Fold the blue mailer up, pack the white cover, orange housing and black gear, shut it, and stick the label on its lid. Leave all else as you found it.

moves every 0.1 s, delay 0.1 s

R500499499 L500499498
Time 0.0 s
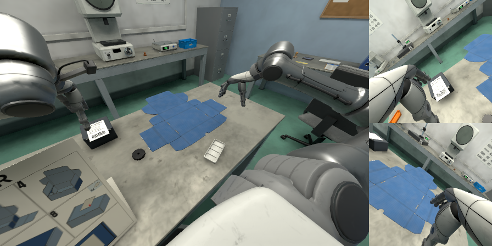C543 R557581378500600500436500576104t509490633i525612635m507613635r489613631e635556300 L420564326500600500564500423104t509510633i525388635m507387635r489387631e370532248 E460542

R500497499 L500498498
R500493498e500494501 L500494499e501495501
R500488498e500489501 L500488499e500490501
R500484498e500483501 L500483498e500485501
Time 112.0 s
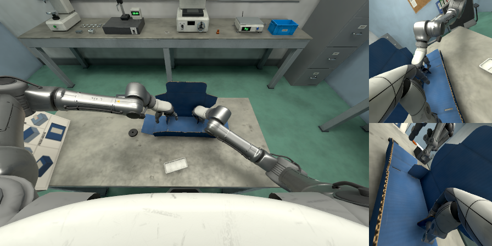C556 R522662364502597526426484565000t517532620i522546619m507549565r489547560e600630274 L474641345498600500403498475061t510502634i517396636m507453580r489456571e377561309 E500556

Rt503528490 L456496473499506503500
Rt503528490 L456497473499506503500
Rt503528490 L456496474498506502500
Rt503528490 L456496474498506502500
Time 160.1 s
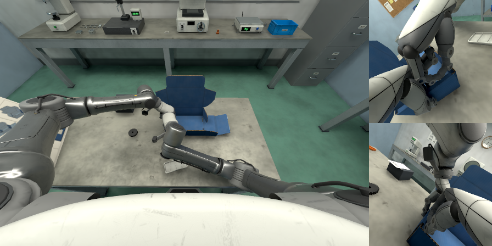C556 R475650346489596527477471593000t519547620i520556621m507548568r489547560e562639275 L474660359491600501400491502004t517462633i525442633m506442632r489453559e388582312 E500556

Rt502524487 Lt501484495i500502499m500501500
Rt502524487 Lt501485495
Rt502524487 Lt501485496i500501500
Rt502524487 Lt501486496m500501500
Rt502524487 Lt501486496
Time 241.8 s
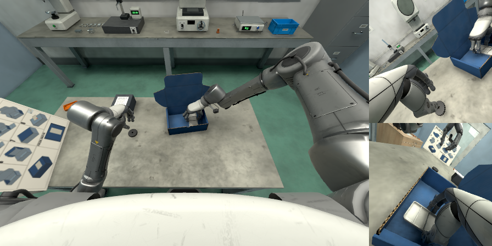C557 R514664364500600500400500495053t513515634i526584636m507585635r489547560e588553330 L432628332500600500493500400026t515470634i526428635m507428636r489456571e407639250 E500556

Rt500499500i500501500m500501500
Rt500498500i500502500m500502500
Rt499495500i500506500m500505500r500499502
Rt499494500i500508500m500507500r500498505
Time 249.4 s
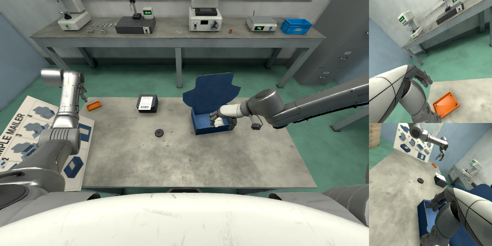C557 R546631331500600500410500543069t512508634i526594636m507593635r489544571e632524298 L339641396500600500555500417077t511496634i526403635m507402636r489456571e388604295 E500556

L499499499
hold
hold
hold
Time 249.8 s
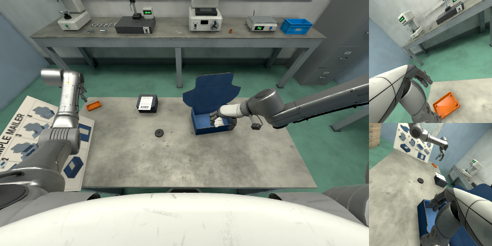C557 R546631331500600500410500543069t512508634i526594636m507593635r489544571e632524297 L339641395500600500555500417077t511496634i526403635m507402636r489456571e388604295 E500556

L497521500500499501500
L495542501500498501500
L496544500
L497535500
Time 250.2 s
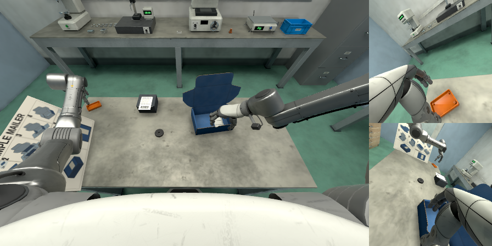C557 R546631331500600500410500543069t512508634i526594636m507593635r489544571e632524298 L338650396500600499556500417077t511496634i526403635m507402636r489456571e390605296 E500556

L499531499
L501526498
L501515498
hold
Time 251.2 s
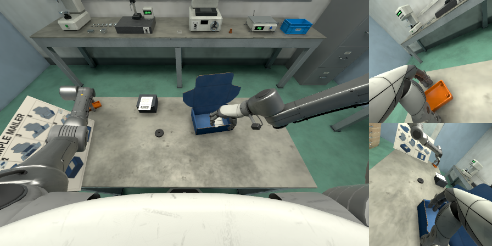C557 R546631331500600500410500543069t512508634i526594636m507593635r489544571e632524297 L337666396499600500557500418077t511496634i526403635m507402636r489456571e393605299 E500556

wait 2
Li500504500m500503500
Lt500498500i500505500m500505500
Li500505500
Li500505500m500505500
Lt500498500i500505500m500505500
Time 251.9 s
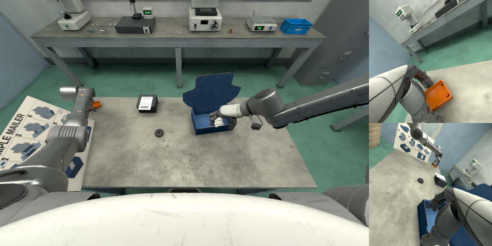C557 R546631331500600500410500543069t512508634i526594636m507593635r489544571e632524297 L337666396499600500557500418072t511495634i526407635m507406636r489456571e393605298 E500556

Li500505500m500505500
Lt500498500i500505500m500505500
Lt500498500i500505500m500506500
Lt500498500i500505500m500506500
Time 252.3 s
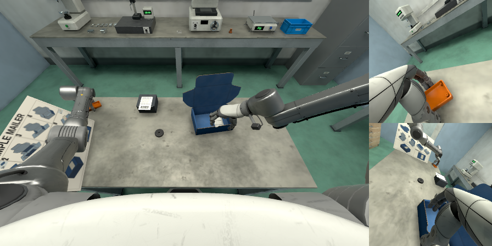C557 R546631331500600500410500543069t512508634i526594636m507593635r489544571e632524297 L337666396499600500557500418064t511493634i526413635m507412636r489456571e393605298 E500556

Lt501497500i500505500m500506500
Li500505500m500506500
Lt501496500i500505500m500506500
Lt501496500i500505500m500506500
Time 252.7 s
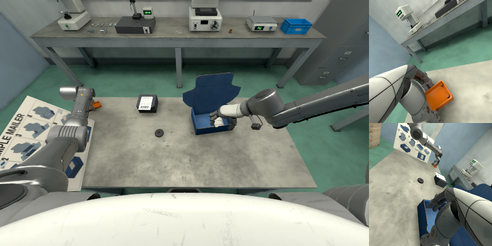C557 R546631331500600500410500543069t512508634i526594636m507593635r489544571e632524297 L337666396499600500557500418054t512490634i525420635m507420636r489456571e393605298 E500556

Lt500500499i500505500m500501500
Lt500496500i500501500m500502499
Lt501490499i500502499m500504498r500500497
Lt501486499i499503499m500505498
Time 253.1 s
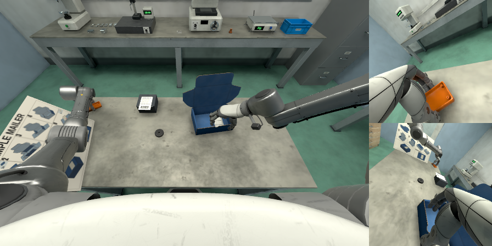C557 R546631331500600500410500543069t512508634i526594636m507593635r489544571e632524297 L337666396499600500557500418052t512491634i526423636m507423636r489456571e393605298 E500556

Lt501487499i499505499r500500497
Lt501487499i499508499m499508498r500500497
Lt501487499r500500497
L501495499t501487499r500500497
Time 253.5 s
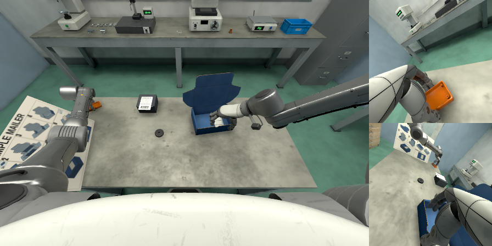C557 R546631331500600500410500543069t512508634i526594636m507593635r489544571e632524297 L337666396499600500557500418050t512488634i525422635m507422635r489456568e393605298 E500556

L501488499t501487499m500508498r500500497
L500475498t501487499r500499497
L500460498t501486499r500499497
L503450497t501486499i500506499m500507498r500499497
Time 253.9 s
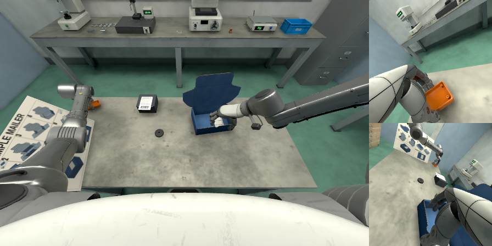C557 R546631331500600500410500543069t512508634i526594636m507593635r489544571e632524297 L337661396499600500557500418049t512489634i525423636m507423635r489456564e392605297 E500556

L508448496t501486499r500499498
L519455494500502499500t501486499
L532467490500503499500t501486499r500499499
L543482486499504500500t501486499
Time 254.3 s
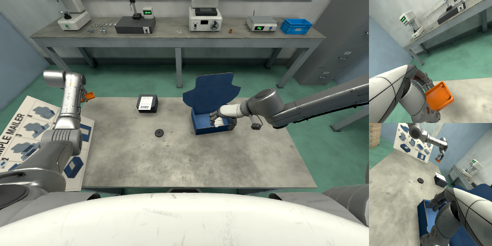C557 R546631331500600500410500543069t512508634i526594636m507593635r489544571e632524298 L341641395499600501556501417049t512489634i526423636m507423635r489454561e389606294 E500556

L548493484499505500500t501486499
L550498484499506499500t501486499
L551500484499506499500t501486499
L551501484499505499500t501486499
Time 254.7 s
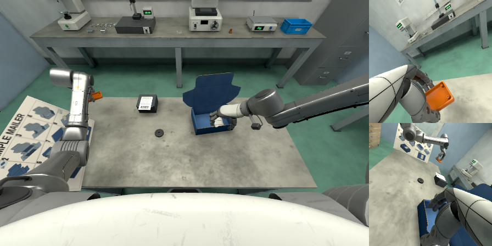C557 R546631331500600500410500543069t512508634i526594636m507593635r489544571e632524298 L360636389499600501550501413049t512489634i526423636m507423635r489454560e393616287 E500556

L551501484499505499500t501486499e515517488
L551501484499505499500t501486499
L551501484499505499500t501486499
L551501484499505499500t501486499
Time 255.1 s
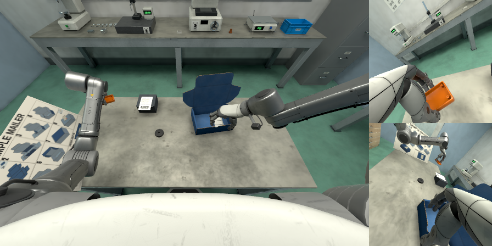C557 R546631331500600500410500543069t512508634i526594636m507593635r489544571e632524298 L382636382499600501544501410049t512489634i526423636m507423635r489454560e400624281 E500556

L550500484499506499500t501486499
L550501484499506499500t501486499
L551501484499505499500t501486499
L551501484500505499500t501486499
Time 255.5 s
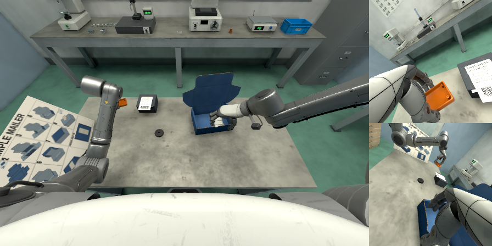C557 R546631331500600500410500543069t512508634i526594636m507593635r489544571e632524298 L403637376499600501536501407049t512489634i526423636m507423635r489454560e409631276 E500556

L551501484500505499500t501486499
L550501484499506500500t501486499
L550500484499506500500t501486499
L550501484499505499500t501486499e520506497
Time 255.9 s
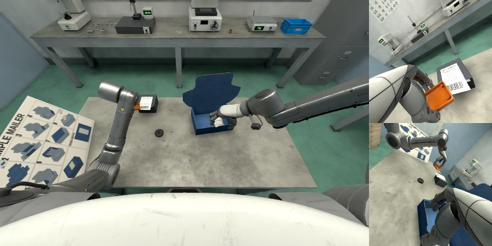C557 R546631331500600500410500543069t512508634i526594636m507593635r489544571e632524298 L422637370499600501530501405049t512489634i526423636m507423635r489454560e418635273 E500556

L550501484499505499500e511503499
L549500484499505500500e505501500
L549500484500505500500e509501502
L549500484500506499500e506499505
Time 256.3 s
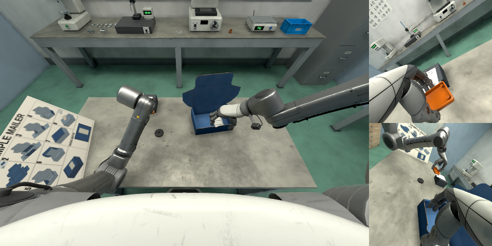C557 R546631331500600500410500543069t512508634i526594636m507593635r489544571e632524298 L446638363499600500522501402049t512489634i526423636m507423635r489454560e424637272 E500556

L549501484499506499500e506499507
L548500484499505499500e505496510
L549500485500505499500e503494514
L538500488500504499500e499493515
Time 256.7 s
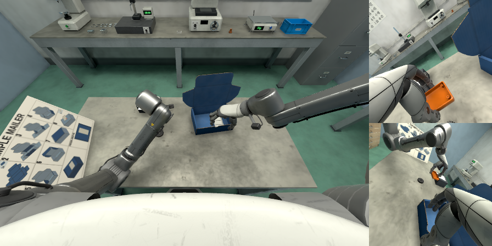C557 R546631331500600500410500543069t512508634i526594636m507593635r489544571e632524298 L468638356499600500514501401049t512489634i526423636m507423635r489454560e427637274 E500556

L517500493499502499500e498496509
L503499498
hold
hold
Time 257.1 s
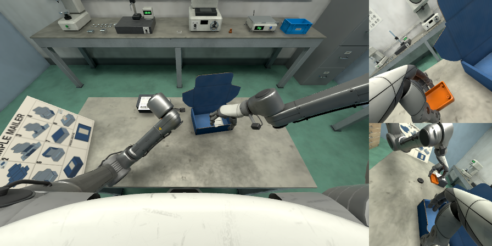C557 R546631331500600500410500543069t512508634i526594636m507593635r489544571e631524298 L478638353499600500511500401049t512489634i526423636m507423635r489454560e426635278 E500556

Lt501486499i499507498
hold
L498500499
hold
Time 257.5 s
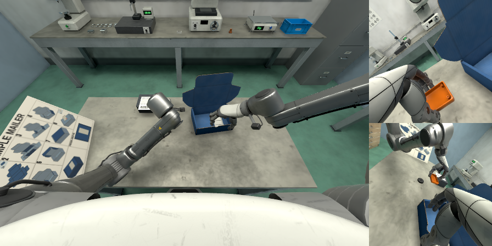C557 R546631331500600500410499543069t512508634i526594636m507593635r489544571e632524298 L478638353499600500511500401049t512489634i526424635m507423635r489454560e426635278 E500556

hold
hold
B500497500
B500488500
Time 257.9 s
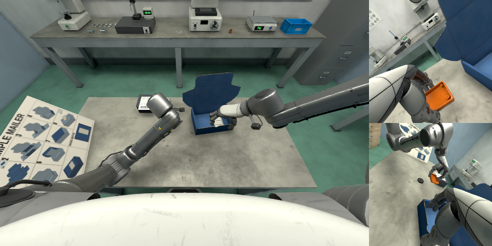C557 R546631331500600500410500543069t512508634i526594636m507593635r489544571e632524298 L478638353499600500511500401049t512489634i526424635m507423635r489454560e426635278 E500556

B500476500
B500464500
B500453500
B500446500
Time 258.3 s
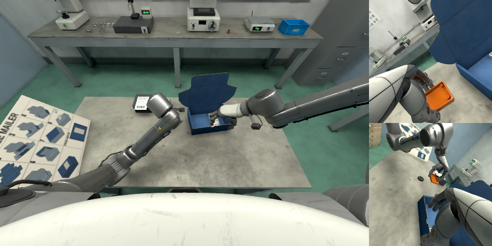C557 R547631331500600500410500543069t512508634i526594636m507593635r489544571e633524298 L478639353500600500511500401049t512489634i526424635m507423635r489454560e428635278 E500556

B500442500
B500441500
B500444500
B500450500
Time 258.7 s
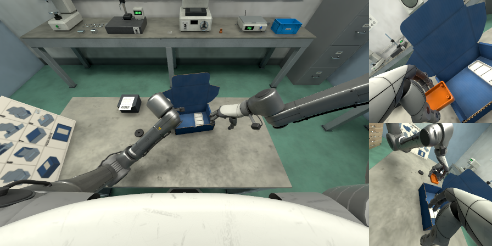C557 R546631331500600500410499543069t512508634i526594636m507593635r489544571e631524298 L478638353499600500511500401049t512489634i526424635m507423635r489454560e426635278 E500556

B500458500
B500468500
B500480500
hold
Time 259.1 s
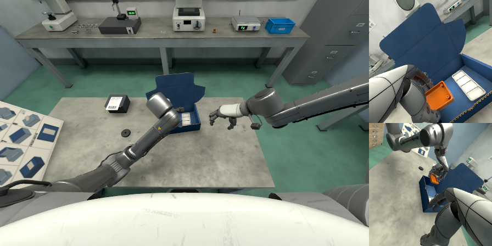C557 R545631331499600500410499543069t512508634i526594636m507593635r489544571e630524298 L477638353499600500511500401049t512489634i526424635m507423635r489454560e424635277 E500556

hold
hold
hold
hold
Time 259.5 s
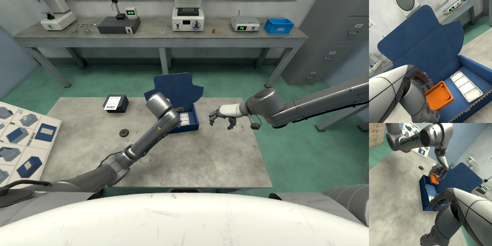C557 R546631331500600500410500543069t512508634i526594636m507593635r489544571e632524298 L477638353500600500511500401049t512489634i526424635m507423635r489454560e426635277 E500556

hold
hold
hold
L497516510
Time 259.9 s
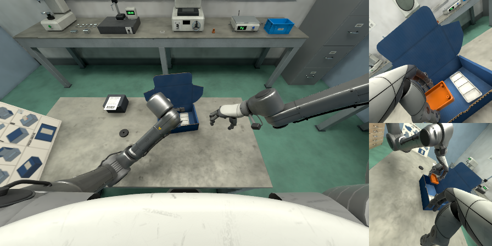C557 R546631331500600500410499543069t512508634i526594636m507593635r489544571e631524298 L478638353499600500511500401049t512489634i526424635m507423635r489454560e426635278 E500556

L496532519500501499500
L497535516
L498530507
L499527502
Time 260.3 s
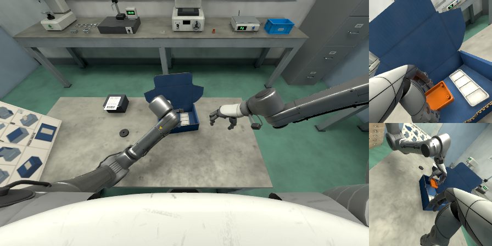C557 R546631331500600500410500543069t512508634i526594636m507593635r489544571e632524298 L477649359500600499510499400049t512489634i526424635m507423635r489454560e425636276 E500556

L499526500
L499526499e495503492
L499524499
L499515500
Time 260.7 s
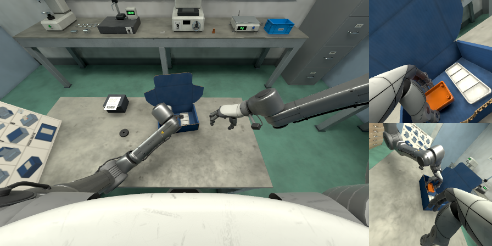C557 R546631331500600500410499543069t512508634i526594636m507593635r489544571e632524298 L477661360500600500510500400049t512489634i526424635m507423635r489454560e423637272 E500556

L499505499
hold
hold
Lt502490500i499505499m500505499
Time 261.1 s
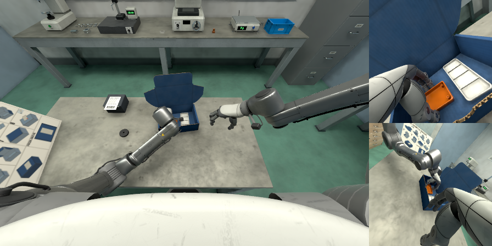C557 R546631331500600500410499543069t512508634i526594636m507593635r489544571e632524298 L477665360500600500510500400049t512489634i526424635m507423635r489454560e423638270 E500556

Lt501496500i500502500m500502500
Lt500501500i500499500m500499500
hold
Li500499500m500499500
Lt500501500i500499500m500499500
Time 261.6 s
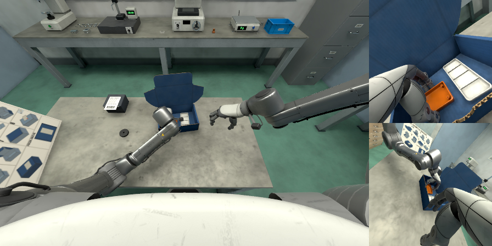C557 R546631331500600500410500543069t512508634i526594636m507593635r489544571e632524298 L477665360500600500510500400053t512491634i526422635m507422636r489454560e423638270 E500556

Lt500503500i500497500m500497500
Lt499506500i500491500m500492500r500501503
Li500487500m500486500r500502506
Lt500502500i500489500r500503507
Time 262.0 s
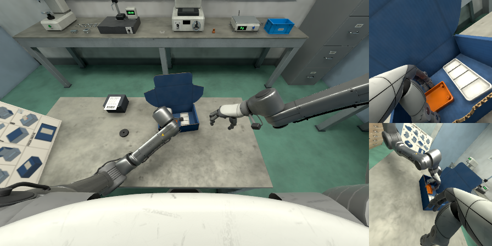C557 R546631331500600500410500543069t512508634i526594636m507593635r489544571e632524298 L477665360500600500510500400062t511495634i526416635m507416636r489454562e423638270 E500556

Lt500499500r500502507
Lt500497500r500501505
Lt501497500
Lt501497500r500500502
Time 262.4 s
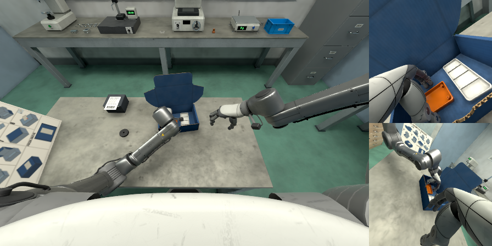C557 R546631331500600500410500543069t512508634i526594636m507593635r489544571e632524298 L477665360500600500510500400071t511495634i526408635m507407636r489457569e423638270 E500556

L499497499t500497500
L499487499
L499474499
L500461498
L499453496
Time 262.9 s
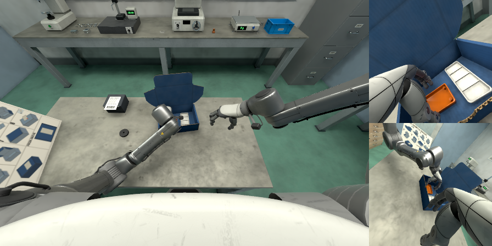C557 R546631331500600500410500543069t512508634i526594636m507593635r489544571e632524298 L477661360500600500510500400068t512491634i526408635m507407636r489457571e423637272 E500556

L492452494500502500500e497491518
L482458492500504500500e487490513
L467475489500506500500e473494499
L454492487499508500500e460496484
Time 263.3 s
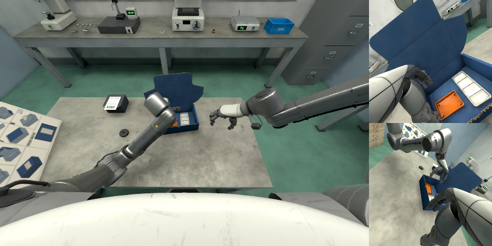C557 R546631331500600500410499543069t512508634i526594636m507593635r489544571e631524298 L473640358501600501507501400068t512491634i526408635m507407636r489457571e421634277 E500556

L448501485499509500500
L448502485500510500500
L449502486500510500500
L449502486500509500500
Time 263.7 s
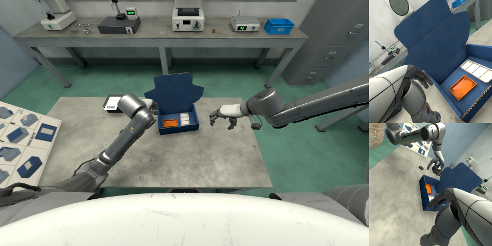C557 R546631331500600500410500543069t512508634i526594636m507593635r489544571e632524298 L453639352501600500494500400068t512491634i526408635m507407636r489457571e403633267 E500556

L449503486500509500500
L449502486500509500500
L449502486500509500500
L449502486500510500500
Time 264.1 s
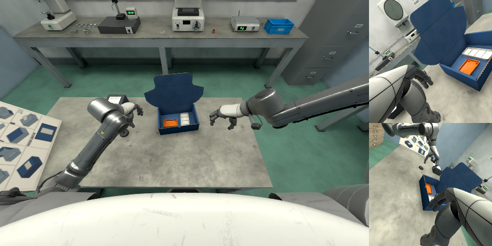C557 R546631331500600500410499543069t512508634i526594636m507593635r489544571e632525298 L431640347500600500480500402068t512491634i526408635m507407636r489457571e385626253 E500556

L449502486500510500500
L453502487500508500500
L471501491500505500500
L490500496
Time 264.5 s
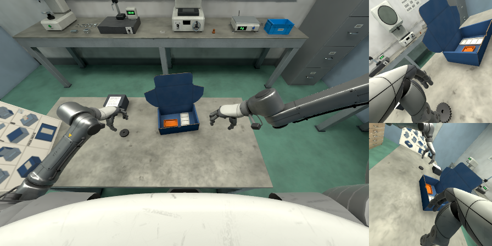C557 R546631331500600500410500543069t512508634i526594636m507593635r489544571e632525298 L410642341501600500466500406068t512491634i526408635m507407636r489457571e370615239 E500556

hold
hold
hold
hold
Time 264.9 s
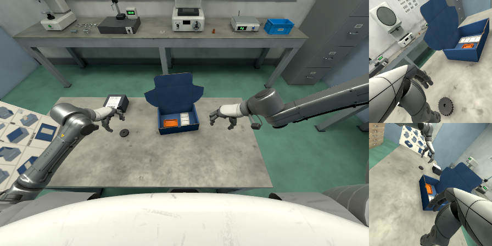C557 R546631331500600500410500543069t512508634i526594636m507593635r489544571e632525298 L407642340501600500464500407068t512491634i526408635m507407636r489457571e368613237 E500556

hold
L501499498
hold
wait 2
L500521501
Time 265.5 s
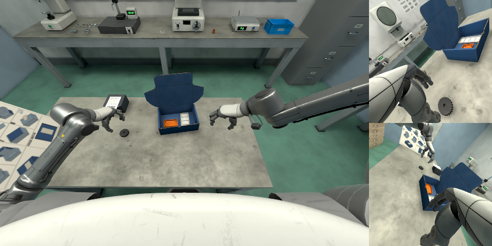C557 R546631331500600500410500543069t512508634i526594636m507593635r489544571e632524298 L408642340500600500464500407068t512491634i526408635m507407636r489457571e368613237 E500556

L499541503
L499543502
L500535500500500501500
L501530499
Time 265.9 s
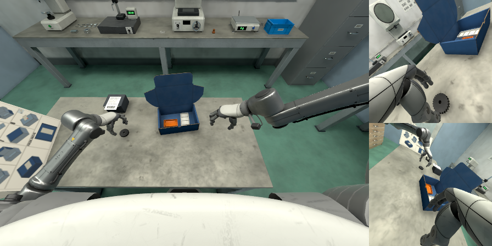C557 R546631331500600500410500543069t512508634i526594636m507593635r489544571e632524298 L407655341501600500464500407068t512491634i526408635m507407636r489457571e372618235 E500556

L501526499
L500516499
hold
hold
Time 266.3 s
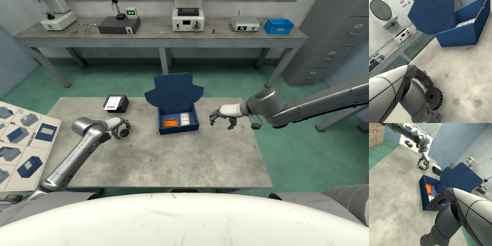C557 R546631331500600500410500543069t512508634i526594636m507593635r489544571e632524298 L407666341500600499464499407068t512491634i526408635m507407636r489457571e376621234 E500556

Lt500498500i500502500m500502500
Lt501495500i500505500m500505500
hold
Lt501495500i500505500m500505500
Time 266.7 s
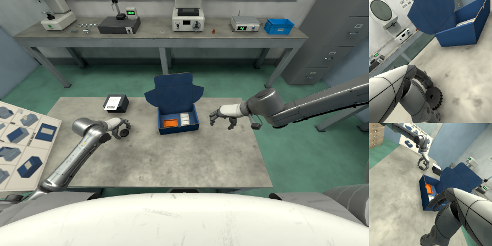C557 R546631331500600500410500543069t512508634i526594636m507593635r489544571e632525298 L407666341500600500464500407062t512488634i526411635m507410636r489457571e376621234 E500556

Lt501496500i500505500m500505500
Lt501496500i500505500m500505500
Lt501496500i500505500m500506500
Lt501496500i500505500m500506500
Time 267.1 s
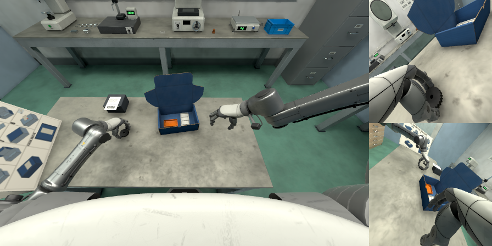C557 R546631331500600500410500543069t512508634i526594636m507593635r489544571e632525298 L407666341500600500464500407052t513484634i526417635m507415636r489457571e376621234 E500556

Lt500501500i499500500m500501500
Lt500495500i499501500m500502499r500500499
Lt501490499i499503500m499503499r500500497
Lt501487498i500505499m499505498
Lt501489499r500500497
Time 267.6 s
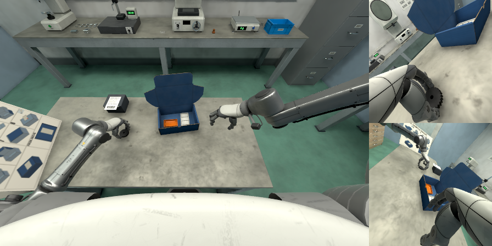C557 R546631331500600500410500543069t512508634i526594636m507593635r489544571e632524298 L407666341500600500464500407050t513483634i525418636m507417635r489457570e376621234 E500556

Lt501488499i500508499m500507499r500500497
L501498499t500488499r500500497
L500492499t500488498i499507499r500500497
L500483499t501488498r500499497
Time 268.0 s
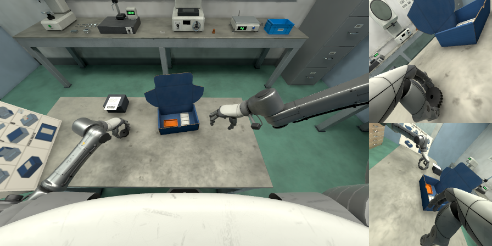C557 R546631331500600500410500543069t512508634i526594636m507593635r489544571e632524298 L407666341500600500464499407048t513482634i526418635m507417635r489457567e376621234 E500556

L500468499t501487498r500499497
L502454500t500487498r500499497
L509449502t500487498e491490517
L519454504500499500500t500488498r500499498e497496523
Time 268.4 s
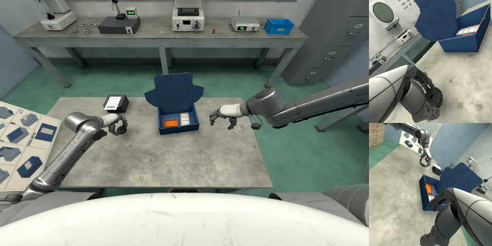C557 R546631331500600500410500543069t512508634i526594636m507593635r489544571e632525298 L408653341499600500464500407048t513483634i526419635m507418636r489456563e372617236 E500556

L534470506t500488498
L546485509t500488498r500498499
L551494510t500487498
L552497510t500487498
